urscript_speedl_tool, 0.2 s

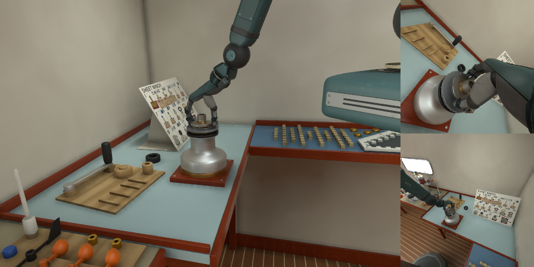R -3 227 849, 2 100 9, -89 -2 45, 64, tips 16 7 124, 22 87 126, 4 86 125. Base. Camera 408, -1 30 95, 100 4 0

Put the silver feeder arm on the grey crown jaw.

speedl(in_tool([-0.002, -0.001, 0.005, 0.00, 0.00, 0.00]), a=5)
rq_move(123)
set_thumb([-0.009, -0.115, 0.025])
set_index([0.000, 0.074, 0.010])
set_middle([-0.002, 0.048, 0.011])
set_base([0.000, 0.000, 0.00])
